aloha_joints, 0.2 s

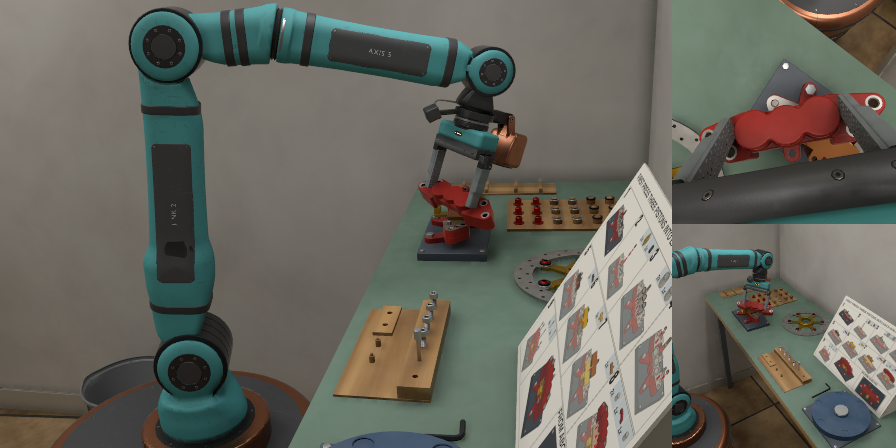R joints -10 0 105 -2 94 -30, 575 78 125, -31 -9 -95, -62 77 13, 102. Camera 550 -1178 505, -15 94 -32, 99 12 -9
[-0.169, 0.003, 1.824, -0.041, 1.638, -0.527, 0.93]

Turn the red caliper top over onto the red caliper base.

[-0.194, 0.075, 1.745, 0.012, 1.813, -0.222, 0.84]
